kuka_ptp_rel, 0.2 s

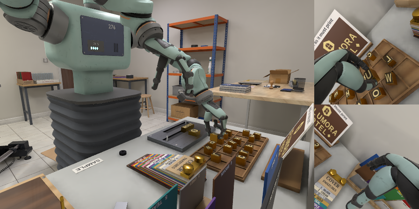R joints 100 52 -97 119 -147 82 -104, 468 -87 250, 0 0 -100, 100 0 0, 81, tips 13 -10 103, 18 89 104, 3 90 105. L joints 47 40 -61 101 48 -86 95, 496 125 74, -1 0 -100, -100 1 1, 10, tips 13 -24 104, 14 -56 105, 6 -36 55. Torso joints 321. Base. Camera 713 -421 303, -64 74 -22, 76 65 0

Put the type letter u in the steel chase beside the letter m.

R: PTP_REL {A1 -0.11, A2 0.02, A3 -0.01, A4 -0.12, A5 0.01, A6 -0.14, A7 -0.05}
L: PTP_REL {A1 -4.20, A2 4.87, A3 0.37, A4 9.66, A5 0.96, A6 -4.29, A7 3.83}
L: GRIP(0.0)
L: SET_middle({middle_x 0.0, middle_y 0.0, middle_z -1.5})
